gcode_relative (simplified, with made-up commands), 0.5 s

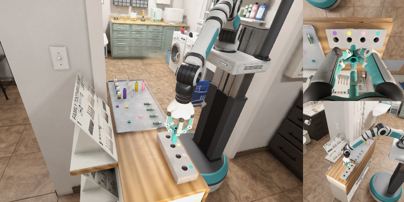R 597 400 160, 0 -1 -100, 85 52 -1, 17, tips 0 -16 146, 16 -5 146, 10 14 146, -10 14 147, -16 -5 146. Base. Camera 933 850 632, -36 -77 -53, -93 37 9

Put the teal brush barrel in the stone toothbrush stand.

G91 G1 X-7.2 Y95.0 Z-15.8 A-0.1 B0.0 C0.0 S2.5
